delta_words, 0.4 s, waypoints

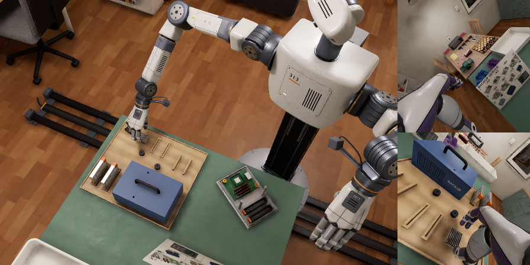R -215 1422 846, 0 100 0, -42 0 -91, 47, tips 15 15 124, 24 77 126, 6 78 125, -10 40 66, -21 39 59. L 336 884 285, 0 100 0, 62 0 79, 96, tips 15 12 123, 21 -106 124, 4 -106 125, -13 -107 122, -28 -104 102. Base. Camera 1487, 2 86 51, 100 -3 0

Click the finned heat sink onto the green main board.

R right 2 down 28 near 2 tipaway 0 close 1t500500500r500500500l501500500 L right 0 B500500500
